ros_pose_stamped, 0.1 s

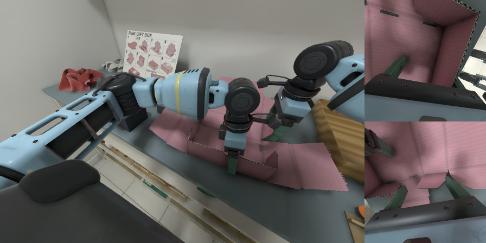R 609 -98 82, 3 0 -100, 100 8 3, 97. L 475 -13 21, -9 -21 -97, -99 -6 11, 90. Base. Head 27 43. Camera 214 39 374, 65 34 -68, 46 -89 0
right_pose: {position: {x: 0.6089, y: -0.0978, z: 0.0819}, orientation: {x: 0.677, y: 0.736, z: 0.010, w: 0.008}}
right_gripper: {position: 0.0965}
left_pose: {position: {x: 0.4752, y: -0.0127, z: 0.0212}, orientation: {x: 0.725, y: -0.678, z: 0.040, w: 0.110}}
left_gripper: {position: 0.0903}
base: {forward: 0.0000, left: 0.0000, turn_left: 0.000}
head: {pan: 0.479, tilt: 0.755}

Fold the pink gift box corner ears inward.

right_pose: {position: {x: 0.5846, y: -0.1004, z: 0.0909}, orientation: {x: 0.677, y: 0.736, z: 0.001, w: 0.000}}
right_gripper: {position: 0.0886}
left_pose: {position: {x: 0.4758, y: -0.0127, z: 0.0091}, orientation: {x: 0.725, y: -0.677, z: 0.025, w: 0.125}}
left_gripper: {position: 0.0909}
base: {forward: -0.0002, left: 0.0001, turn_left: 0.000}
